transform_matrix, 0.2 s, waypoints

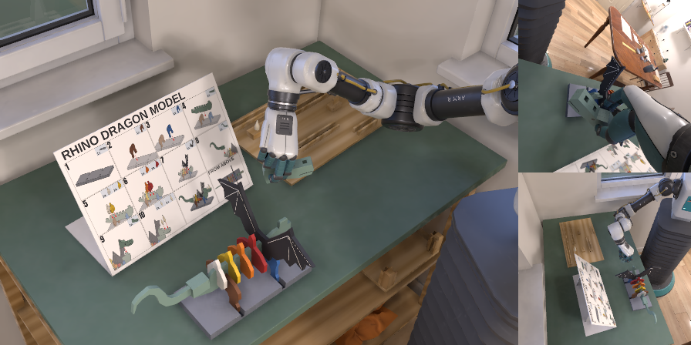R 452 -327 209, 20 -10 -97, 8 99 -8, 19, tips 15 27 124, 24 61 126, 7 61 126, -10 43 56, -22 42 51. Base. Camera 713 619 1152, -17 -70 -70, -98 20 3
matrix: -0.975 0.083 0.204 0.452 0.065 0.993 -0.096 -0.327 -0.211 -0.080 -0.974 0.209; gripper: 0.019; thumb: 0.015 0.027 0.124; index: 0.024 0.061 0.126; middle: 0.007 0.061 0.126; ring: -0.010 0.043 0.056; little: -0.022 0.042 0.051
base: 0.000 0.000 0.000

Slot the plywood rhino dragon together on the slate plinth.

matrix: -0.950 -0.103 0.296 0.453 -0.109 0.994 -0.001 -0.301 -0.294 -0.033 -0.955 0.209; gripper: 0.004; thumb: 0.016 0.044 0.119; index: 0.022 0.051 0.122; middle: 0.006 0.053 0.121; little: -0.021 0.041 0.052
